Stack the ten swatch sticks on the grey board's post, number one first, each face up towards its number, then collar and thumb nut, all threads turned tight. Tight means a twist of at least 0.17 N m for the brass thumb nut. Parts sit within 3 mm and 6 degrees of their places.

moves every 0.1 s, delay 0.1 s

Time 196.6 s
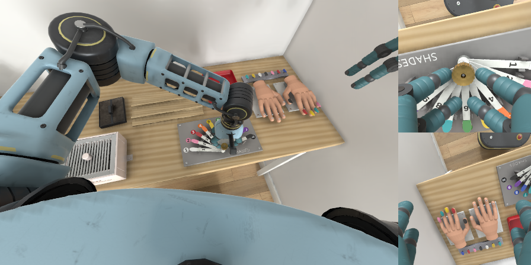C563 R596552312500600500401500511112t519434631i519566631m481566631r481434631e609499236 L523621309500600500400500497027t519520631i519477631m481489628r481512629e451542317 E506563

L490500496500438500500i500501500m500493502r500507501
L489499494500430500500t499501500m500492502r500507502
L490499491500426500500r500506501
L491499490500424500500m500495501r500504501e496495500
L493500488500423500500e498495500
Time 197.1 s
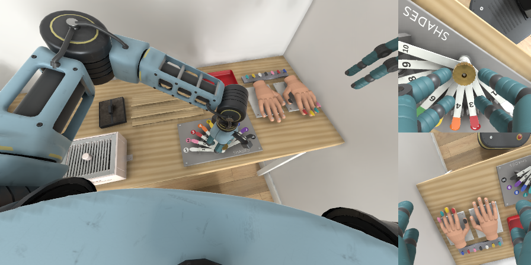C563 R596552312500600500401500511112t519434631i519566631m481566631r481434631e609499236 L519621307500600500436500423029t518522631i519477631m481480630r481520630e448541318 E506563

L495500487500423501500e500495500
L498500487500423501500e505496499
L501499487500423500500e506498499
L504499488500423500500
L506499489500423500500
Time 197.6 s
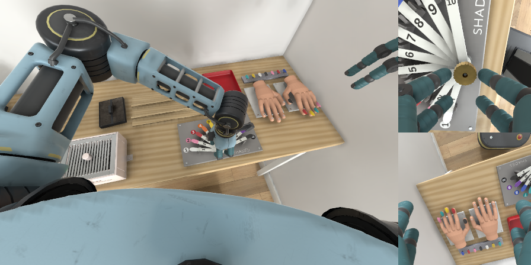C563 R596552312500600500401500511112t519434631i519566631m481566631r481434631e609499236 L518621302500600500534500406029t518523631i519478631m481478631r481522631e448539317 E506563

L508500490500423500500
L509500492500423500500
L510500495500423500500
L511499497500423500500
L511499499500423500500
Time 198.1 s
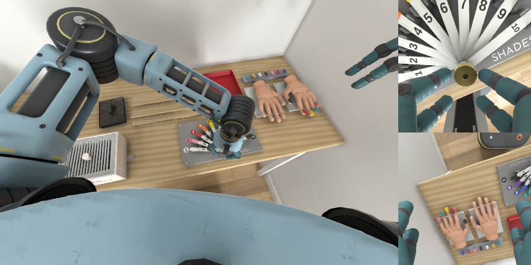C563 R596552312500600500401500511112t519434631i519566631m481566631r481434631e609499236 L522621299500600500598500482029t518523631i519478631m481478631r481522631e452540317 E506563

L511499502500423500500e511500498
L510500504500423500500e510499498
L508500507500423500500e509498498
L507500508500424500500
L505499510500424500500
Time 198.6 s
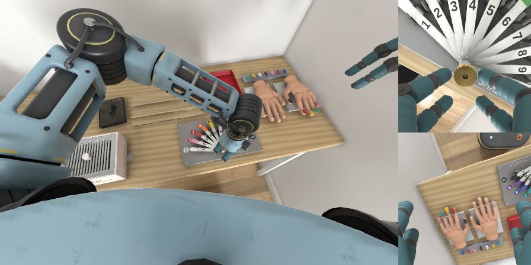C563 R596552312500600500401500511112t519434631i519566631m481566631r481434631e609499236 L527622301500600500557500582029t518523631i519478631m481478631r481522631e456540316 E506563

L502499511500424500500
L500499512500423500500
L497500511500423501500
L495500511500423501500
L493500509500426501500
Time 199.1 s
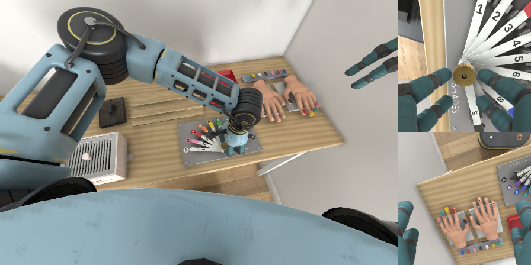C563 R596552312500600500401500511112t519434631i519566631m481566631r481434631e609499236 L527622305500600500468500595029t518523631i519478631m481478631r481522631e456540316 E506563

L492499508500431500500
L492499505500444500500
L493499503500459500500
L495500501500475500500
hold
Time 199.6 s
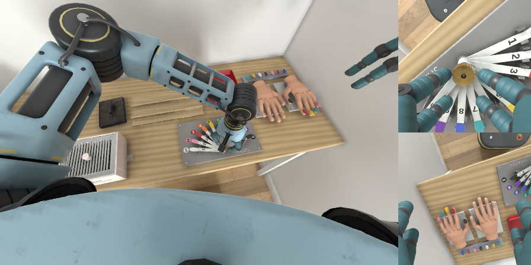C563 R596552312500600500401500511112t519434631i519566631m481566631r481434631e609499236 L525622308500600499410500543029t518523631i519478631m481478631r481522631e454539317 E506563

hold
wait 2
L499499499
Lt500496500i500505500m500504500r500496500
hold
L500499499501502500500t500496500
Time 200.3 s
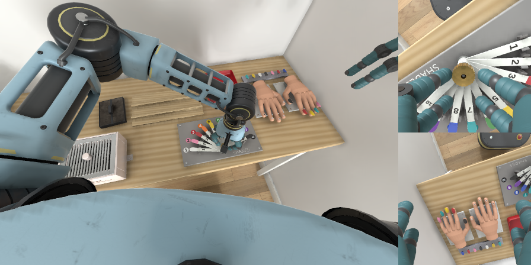C563 R596552312500600500401500511112t519434631i519566631m481566631r481434631e609499236 L524622308500600499407500537026t518521631i519479631m481479631r481521631e454538317 E506563

L500499499501508500500t500496500i500499500m500504500r500496500
L501500498500516500500t500494498i500512496m500510497r500490497
L503500497500533500500t500484493i500527488m500524489r500476489
L505500494500549500500t500478489i500537479m500532481r500468481
L506499492500562500500t500481491i500533482m500522487r500478487
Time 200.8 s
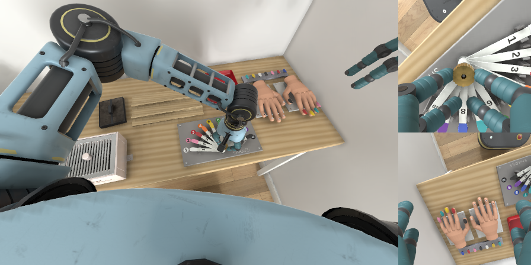C563 R596552312500600500401500511112t519434631i519566631m481566631r481434631e609499236 L525622308500600500417500556019t518516630i519482631m481494626r481506626e454539317 E506563

L505499490500570499500t500482492i500531484m500516491r500484491e506502499
L504499488500574499500t500484493i500529486m500513493r500487493e505501499
L502499487500576499500t500485494i500527487m500512494r500488494
L499499486500577500500t500486495i500526489m500511495r500489495
L496499486500577500500i500525489m500510495r500490495
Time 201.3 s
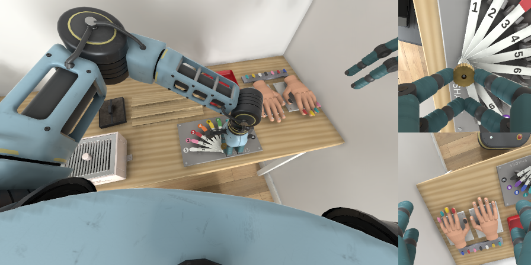C563 R596552312500600500401500511112t519434631i519566631m481566631r481434631e609499236 L527622304500600500507500600018t518516630i519482631m481494626r481505626e456540316 E506563

L494499487500577500500t500486495i500524490m500510496r500490496
L491499489500577500500t500486495i500522491m500508496r500492496
L490499491500577500500t500487495i500520492m500507497r500493497
L488499493500576500500t500489496i500518493m500505498r500495498
L487500495500576500500i500516494m500504499r500496499
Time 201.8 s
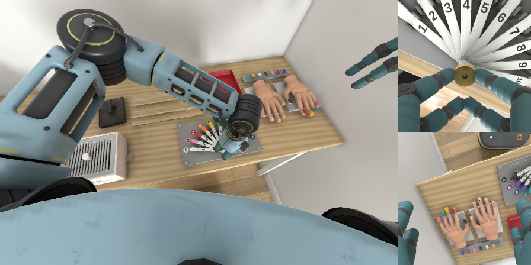C563 R596552312500600500401500511112t519434631i519566631m481566631r481434631e609499236 L525622300500600500585500553019t518517630i519483631m481494627r481506627e455540316 E506563

L486500497500576500500t500490497i500515494m500503499r500497499
L486500500500577500500t500491497i500515495m500502499r500498499
L486499502500577500500i500514495e490496501
L487499505500577500500i500513495m500501499r500499499
L489500507500577500500t500492498i500512496
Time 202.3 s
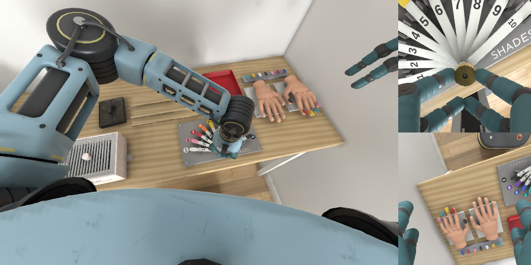C563 R596552312500600500401500511112t519434631i519566631m481566631r481434631e609499236 L521621300500600500589500455019t519518631i519483631m481493628r481506628e451540317 E506563

L491500509500577500500
L493500510500577500500t500491497i500513495
L495500511500577500500
L498500511500576500500
L500500511500576500500
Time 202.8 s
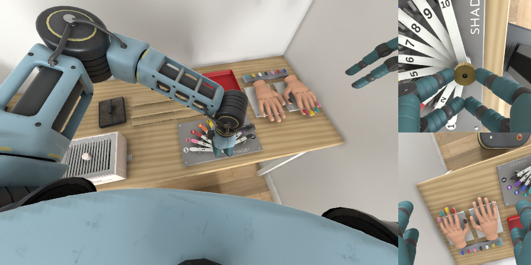C563 R596551312500600500401500511112t519434631i519566631m481566631r481434631e609499236 L518621304500600500496500400019t519518631i519482631m481493627r481507627e448540318 E506563

L503500511500577500500
L505500510500577500500t500491497i500514495m500503499r500498499e503501500
L507499508500577500500i500515495r500497499e508500499
L508499506500574500500
L509500504500570500500
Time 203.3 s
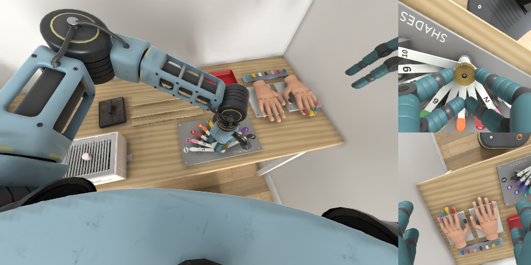C563 R596551312500600500401500511112t519434631i519566631m481566631r481434631e609499236 L520621308500600500417500444019t519517630i519482631m481493627r481507627e448540318 E506563

L507500502500557500500
L505500500500542499500
L502500500500525499500t499492498i501514495m500501500r500499500
Lt499493498i501514495
Li501513495
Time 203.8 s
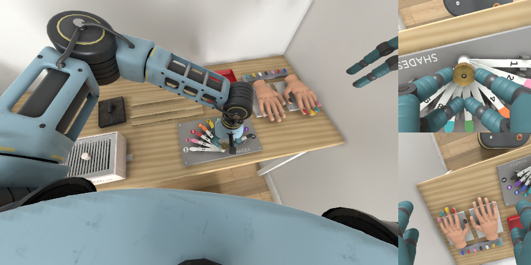C563 R596551312500600500401500511112t519434631i519566631m481566631r481434631e609499236 L523621309500600500400500505019t519517630i519482631m481493628r481507628e451541317 E506563

Lt500494498i501513496m500500499r500501500
Lt500495498i501512496m500499500
Li501511496m500498500r500502500
Lt500497499i501508497
L499500499500499500500t500499500i500503499m500500501r500500501
L498500499500497500500t500501500i500499500m500500499r500501500
L498499499500492500500t500503500i500497500m500498500r500502500
